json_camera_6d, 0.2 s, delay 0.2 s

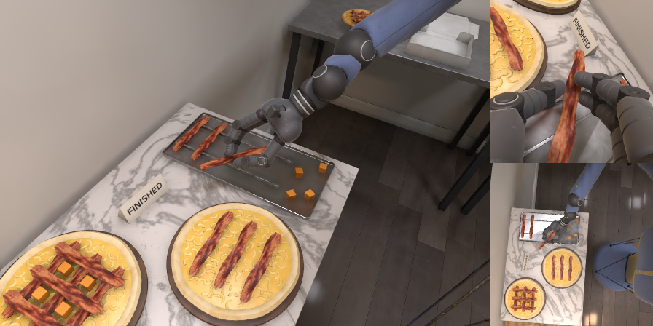R -18 -19 833, -76 59 29, -48 -80 36, 12, tips 0 -19 176, 15 13 177, -15 19 179. Base. Camera 702, 6 -69 -72
{"arm": {"position": [-0.018, -0.019, 0.833], "rotation": [-0.436, -0.132, -0.890, -0.483, -0.800, 0.356], "gripper": 0.012, "thumb": [0.000, -0.019, 0.176], "index": [0.015, 0.013, 0.177], "middle": [-0.015, 0.019, 0.179]}, "base": [0.000, 0.000, 0.000]}

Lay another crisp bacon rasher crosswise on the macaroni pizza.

{"arm": {"position": [-0.007, 0.025, 0.789], "rotation": [-0.589, -0.243, -0.771, -0.225, -0.867, 0.445], "gripper": 0.000, "thumb": [0.000, -0.014, 0.175], "index": [0.015, 0.012, 0.177], "middle": [-0.015, 0.012, 0.177]}, "base": [0.000, 0.000, 0.001]}
